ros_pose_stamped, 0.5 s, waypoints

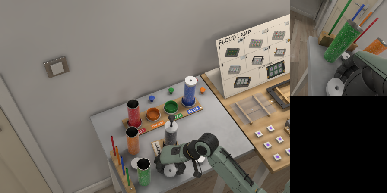R 387 293 23, 0 1 -100, 46 89 0, 49, tips 19 20 149, 31 88 150, 8 87 151, -13 48 79. Camera -217 495 1339, 60 -11 -79, -21 -98 -2
pose: {position: {x: 0.3867, y: 0.2934, z: 0.0233}, orientation: {x: -0.234, y: -0.972, z: -0.003, w: 0.002}}
gripper: {position: 0.0486}
thumb: {thumb_x: 0.0193, thumb_y: 0.0197, thumb_z: 0.1489}
index: {index_x: 0.0309, index_y: 0.0876, index_z: 0.1504}
middle: {middle_x: 0.0083, middle_y: 0.0871, middle_z: 0.1507}
ring: {ring_x: -0.0134, ring_y: 0.0482, ring_z: 0.0793}

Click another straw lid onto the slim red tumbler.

pose: {position: {x: 0.3868, y: 0.2935, z: 0.0234}, orientation: {x: -0.234, y: -0.972, z: -0.003, w: 0.002}}
gripper: {position: 0.0296}
thumb: {thumb_x: 0.0222, thumb_y: 0.0553, thumb_z: 0.1398}
index: {index_x: 0.0291, index_y: 0.0696, index_z: 0.1462}
middle: {middle_x: 0.0072, middle_y: 0.0694, middle_z: 0.1445}
ring: {ring_x: -0.0134, ring_y: 0.0483, ring_z: 0.0753}
